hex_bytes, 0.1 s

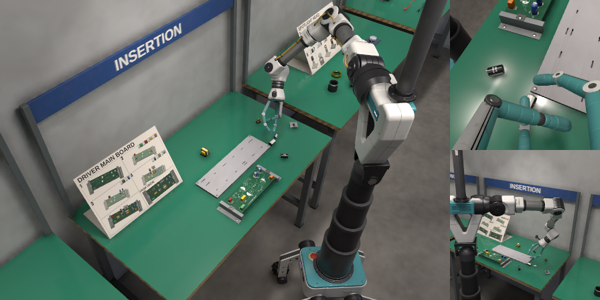R 234 1411 1521, -10 75 -66, -70 42 58, 49, tips 0 53 154, 17 10 199, -17 10 199. Base. Camera 1513, 0 71 70, 100 0 0

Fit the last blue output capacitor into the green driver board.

7958627B57C78149E6B70800800800800800800800800800800800800
